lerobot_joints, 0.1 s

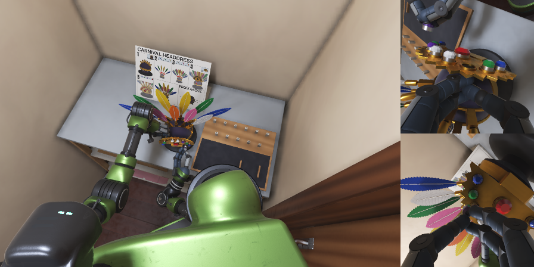R joints -37 -16 79 -111 -107 -13, 433 -240 960, 88 -48 2, 36 65 -67, 0, tips 0 -5 145, 12 11 147, -12 4 145. L joints -35 37 58 -5 -97 -73, 546 -193 956, -19 -54 -82, 25 78 -57, 0, tips 0 2 139, 12 0 145, -12 0 145. Torso joints 723. Base. Camera 33 -152 2022, 39 -17 -91, -39 -92 0
{"right_j1.pos": -36.6, "right_j2.pos": -15.7, "right_j3.pos": 79.5, "right_j4.pos": -111.4, "right_j5.pos": -107.3, "right_j6.pos": -12.9, "right_grip.pos": 0, "right_thumb_x.pos": 0.0, "right_thumb_y.pos": -5.0, "right_thumb_z.pos": 144.8, "right_index_x.pos": 11.5, "right_index_y.pos": 11.1, "right_index_z.pos": 147.4, "right_middle_x.pos": -11.5, "right_middle_y.pos": 3.8, "right_middle_z.pos": 144.8, "left_j1.pos": -35.4, "left_j2.pos": 37.1, "left_j3.pos": 57.8, "left_j4.pos": -4.8, "left_j5.pos": -97.4, "left_j6.pos": -73.4, "left_grip.pos": 0, "left_thumb_x.pos": 0.0, "left_thumb_y.pos": 2.3, "left_thumb_z.pos": 139.3, "left_index_x.pos": 11.5, "left_index_y.pos": 0.0, "left_index_z.pos": 144.8, "left_middle_x.pos": -11.5, "left_middle_y.pos": 0.0, "left_middle_z.pos": 144.8, "t1.pos": 723.3, "forward.pos": 0.0, "left.pos": 0.0, "turn_left.pos": 0.0}

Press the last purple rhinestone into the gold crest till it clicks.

{"right_j1.pos": -42.0, "right_j2.pos": -11.9, "right_j3.pos": 75.6, "right_j4.pos": -118.0, "right_j5.pos": -103.5, "right_j6.pos": -26.2, "right_grip.pos": 0, "right_thumb_x.pos": 0.0, "right_thumb_y.pos": 3.7, "right_thumb_z.pos": 140.4, "right_index_x.pos": 11.5, "right_index_y.pos": 0.8, "right_index_z.pos": 143.4, "right_middle_x.pos": -11.5, "right_middle_y.pos": 1.0, "right_middle_z.pos": 143.5, "left_j1.pos": -35.4, "left_j2.pos": 37.1, "left_j3.pos": 57.8, "left_j4.pos": -4.8, "left_j5.pos": -97.4, "left_j6.pos": -73.4, "left_grip.pos": 0, "left_thumb_x.pos": 0.0, "left_thumb_y.pos": 10.1, "left_thumb_z.pos": 142.9, "left_index_x.pos": 11.5, "left_index_y.pos": -5.3, "left_index_z.pos": 147.1, "left_middle_x.pos": -11.5, "left_middle_y.pos": -5.3, "left_middle_z.pos": 147.1, "t1.pos": 723.3, "forward.pos": 0.1, "left.pos": 0.2, "turn_left.pos": 0.0}
